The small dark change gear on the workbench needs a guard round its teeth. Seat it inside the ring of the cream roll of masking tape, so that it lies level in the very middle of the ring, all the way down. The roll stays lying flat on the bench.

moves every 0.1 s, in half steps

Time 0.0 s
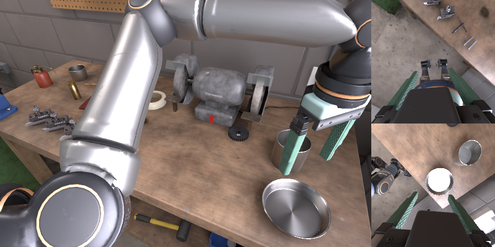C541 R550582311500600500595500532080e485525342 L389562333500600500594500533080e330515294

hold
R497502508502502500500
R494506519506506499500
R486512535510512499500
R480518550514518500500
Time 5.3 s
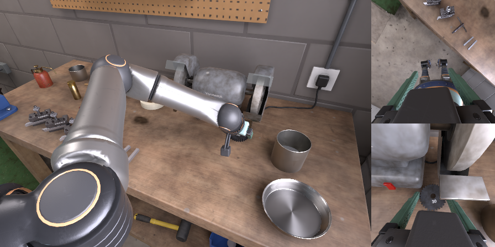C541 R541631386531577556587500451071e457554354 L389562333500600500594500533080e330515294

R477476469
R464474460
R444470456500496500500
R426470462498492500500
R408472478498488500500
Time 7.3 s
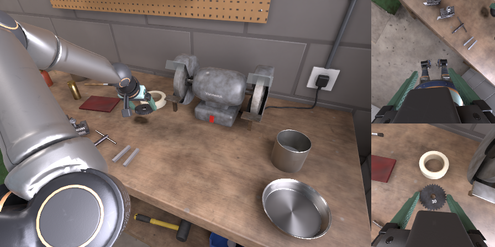C541 R456619416508584553599500486071e425527331 L389562333500600500594500533080e330515294

R491502600512500499500
R506500595512500499500
R517502582512500499500
R521504565512500499500
R519502546510500499500
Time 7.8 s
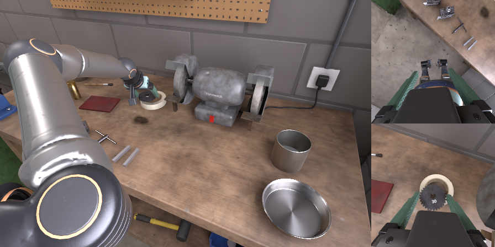C541 R456620439508579561599500487071e430542342 L389562333500600500594500533080e330515294

R517502532506500499500
hold
hold
R502496500
hold
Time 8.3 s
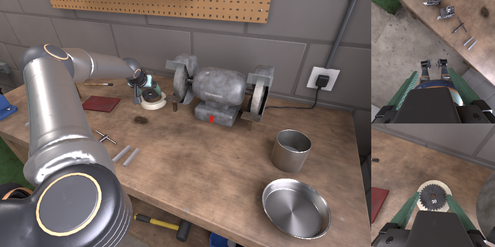C541 R458621443509577563599500487071e432544344 L389562333500600500594500533080e330515294

hold
hold
hold
R506504505
R509510509
R507516507502500500500e501520506
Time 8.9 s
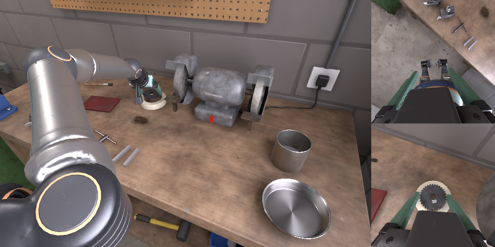C541 R460622444509577563599500486071e434546345 L389562333500600500594500533080e330515294

R502516502
R498516500
R500510500
hold
hold
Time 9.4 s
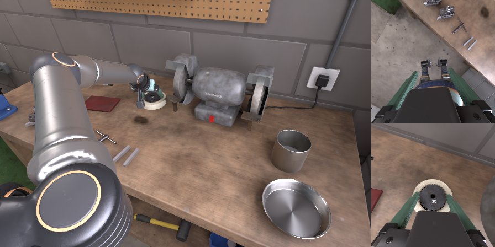C541 R460626445509576564599500487071e433549346 L389562333500600500594500533080e330515294

hold
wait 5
R498500502500500500510
hold
hold
hold
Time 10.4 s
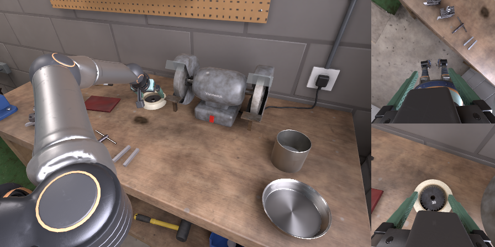C541 R460626445509576564599500487080e433549346 L389562333500600500594500533080e330515294

R500498498
R500484498
R498468496
R495446487
R490430481
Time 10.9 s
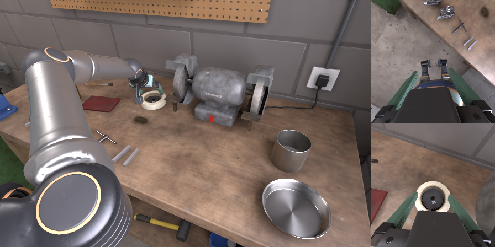C541 R459619444509576564599500486080e431545344 L389562333500600500594500533080e330515294

R487430474
R487442472
R490460477
R494474483
R497486490
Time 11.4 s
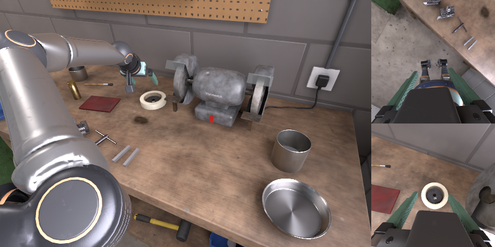C541 R456605437509576564599500487080e426535337 L389562333500600500594500533080e330515294

hold
hold
hold
hold
hold
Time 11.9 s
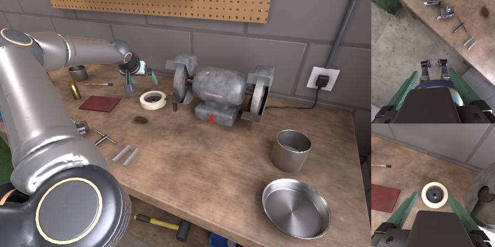C541 R456605437509576564599500487080e426535336 L389562333500600500594500533080e330515294

hold
hold
hold
hold
hold
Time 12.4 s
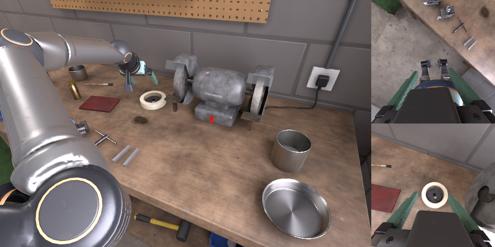C541 R456605437509576564599500486080e426535336 L389562333500600500594500533080e330515294

done
